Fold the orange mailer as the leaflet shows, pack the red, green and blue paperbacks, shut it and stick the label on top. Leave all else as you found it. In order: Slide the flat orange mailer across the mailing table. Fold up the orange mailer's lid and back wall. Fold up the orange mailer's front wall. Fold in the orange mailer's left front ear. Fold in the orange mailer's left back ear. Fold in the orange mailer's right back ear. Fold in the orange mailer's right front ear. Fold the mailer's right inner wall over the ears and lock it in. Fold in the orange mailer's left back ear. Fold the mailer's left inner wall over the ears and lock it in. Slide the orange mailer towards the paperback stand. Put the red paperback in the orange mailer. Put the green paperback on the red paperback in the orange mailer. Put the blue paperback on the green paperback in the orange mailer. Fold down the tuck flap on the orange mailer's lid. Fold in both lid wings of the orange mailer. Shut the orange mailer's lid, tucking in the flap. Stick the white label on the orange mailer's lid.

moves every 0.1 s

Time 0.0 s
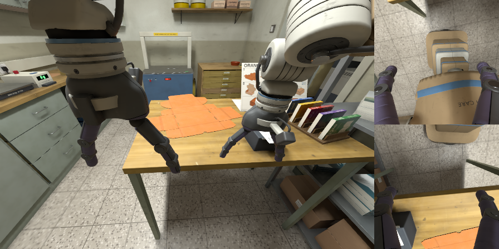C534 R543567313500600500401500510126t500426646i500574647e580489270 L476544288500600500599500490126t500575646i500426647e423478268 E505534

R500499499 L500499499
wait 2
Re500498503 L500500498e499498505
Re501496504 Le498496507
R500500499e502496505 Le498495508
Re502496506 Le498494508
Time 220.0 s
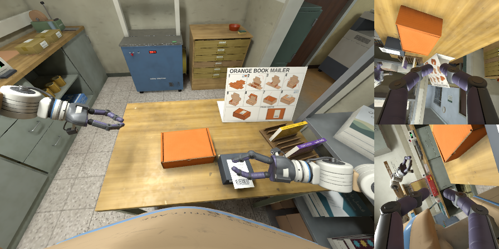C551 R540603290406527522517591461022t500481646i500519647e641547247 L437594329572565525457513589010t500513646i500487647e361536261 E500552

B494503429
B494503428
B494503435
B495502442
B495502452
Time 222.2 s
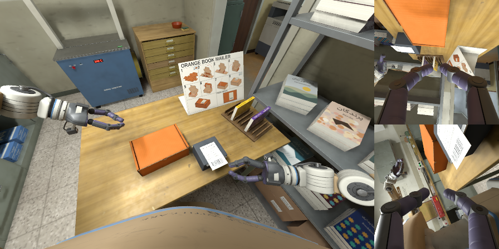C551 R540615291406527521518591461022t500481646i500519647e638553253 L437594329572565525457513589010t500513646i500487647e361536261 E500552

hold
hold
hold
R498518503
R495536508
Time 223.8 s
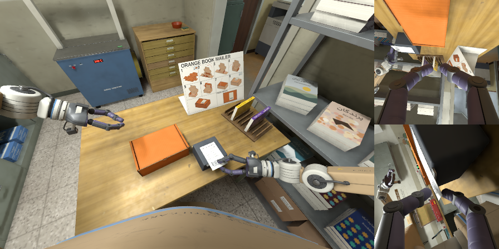C551 R535632302406527521518591461014t500484646i500515647e629566265 L437594329572565525457513589010t500513646i500487647e361536261 E500552

Rt500504500i500495500
Rt500504500i500495500
Rt500504501i500495500
Rt500504501i500495500
Rt500505500i500495500
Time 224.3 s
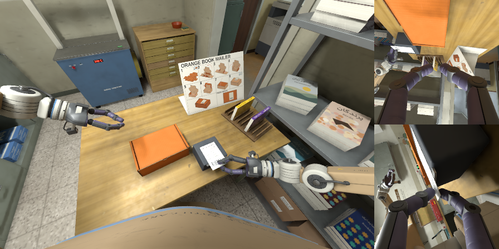C551 R535632302406527521518591461001t500490646i500508647e629566265 L437594329572565525457513589010t500513646i500487647e361536261 E500552

Rt500502499i500498499
Rt500505497i500493496
Rt500508495i500487493
Rt500511495i500484492
hold
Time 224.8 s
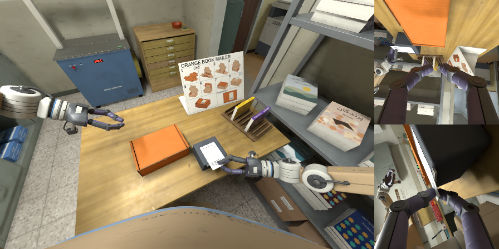C551 R535632302406527521518591461000t500492645i500505646e629566265 L437594329572565525457513589010t500513646i500487647e361536261 E500552

hold
Ri500486493
hold
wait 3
R502484495t500512495i500484492
R504469492t500512494e513478493
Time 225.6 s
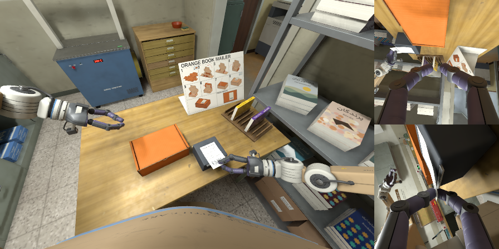C551 R536628301406528521518590461000t500493646i500505646e630565264 L437594329572565525457513589010t500513646i500487647e361536261 E500552

R506462488i500484491e516474488
R505461489e514476486
R504463490
R503466491
R502478494
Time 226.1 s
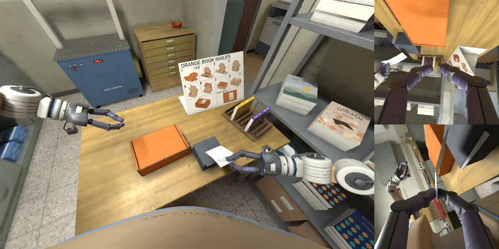C551 R538609297406528522518590461000t500493645i500505645e638552255 L437594329572565525457513589010t500513646i500487647e361536261 E500552

hold
hold
R500499500
R497498501 L500500499500501500500
R482496508497500499500 L500506498502507499500
